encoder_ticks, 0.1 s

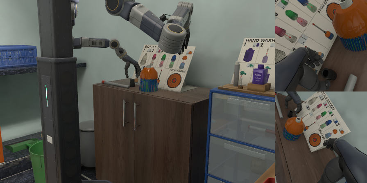R joints 81 62 -73 111 79 -79 -17, 431 -276 246, 0 0 -100, 77 63 0, 96, tips 15 -22 118, 21 115 118, 4 116 120, -12 116 116, -28 110 98. L joints 56 51 -97 93 45 -50 9, 500 132 73, 0 1 -100, -83 56 0, 50, tips 15 -14 125, 21 -79 125, 4 -79 125, -13 -80 122, -28 -82 109. Torso joints 649. Base. Camera -756 -1115 344, 71 68 -21, 69 -72 0
2965,2756,1220,3306,2947,1152,1853,96,15,-22,118,21,115,118,4,116,120,-12,116,116,-28,110,98,2682,2634,948,3110,2564,1474,2151,50,15,-14,125,21,-79,125,4,-79,125,-13,-80,122,-28,-82,109,649,0,0,2048

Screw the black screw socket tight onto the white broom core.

2966,2755,1219,3305,2947,1152,1851,96,15,-22,118,21,115,118,4,116,120,-12,116,116,-28,113,96,2684,2618,938,3090,2555,1497,2140,50,15,-14,125,21,-80,126,4,-79,125,-13,-80,122,-28,-82,109,649,0,0,2048
